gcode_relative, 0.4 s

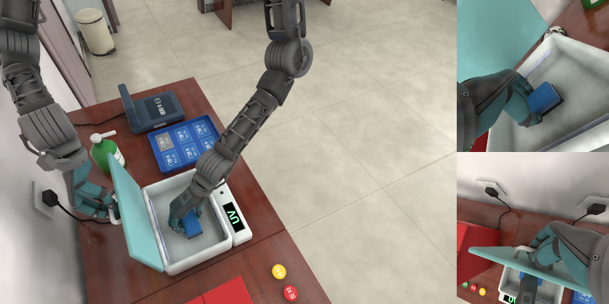R 534 -82 251, 17 76 -63, 32 -64 -70, 0, tips 16 48 121, 23 54 124, 5 42 119, -10 43 56. L 476 51 44, 19 9 -98, -44 90 0, 42, tips 14 -16 124, 21 -73 125, 4 -73 125, -13 -74 122. Base. Camera 771 172 809, -58 0 -81, -1 100 1

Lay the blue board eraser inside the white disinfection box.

T1 G91 G1 X0.0 Y0.0 Z0.0 A0.0 B0.0 C0.0 S0.1
T1 M100 (thumb) -5.0 -14.5 13.5
T1 M100 (index) 2.2 9.2 7.3
T1 M100 (middle) 1.0 7.0 4.0
T1 M100 (ring) -0.1 -0.3 -1.2
T2 G91 G1 X-0.5 Y-0.2 Z-2.5 A0.0 B0.0 C0.0 S40.2
T2 M100 (thumb) -1.7 35.7 10.0
T2 M100 (index) 0.5 -20.1 5.0
T2 M100 (middle) 0.3 -11.5 3.1
T2 M100 (ring) -0.3 -5.6 0.9
